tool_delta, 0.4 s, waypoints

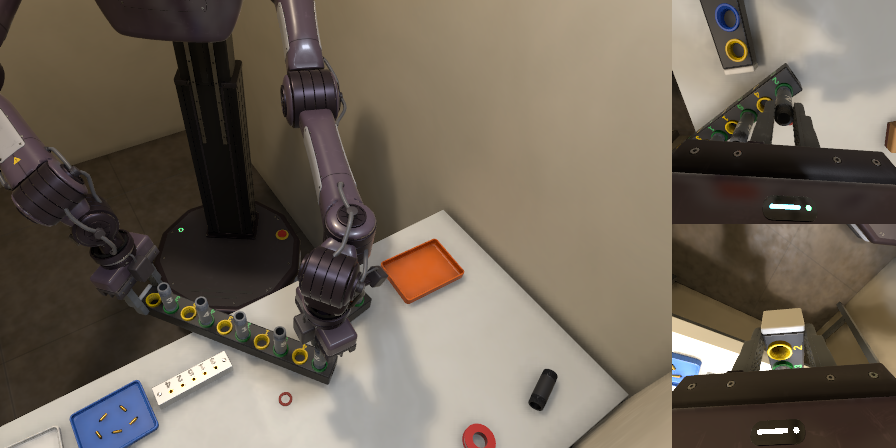R -298 789 458, 23 97 -8, 35 0 94, 45. L 25 715 332, 0 100 0, 47 0 -88, 20. Camera 820, 5 77 64, 100 -7 0

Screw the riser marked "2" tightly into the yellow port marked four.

R500500500500500500490 L500499500500501390480
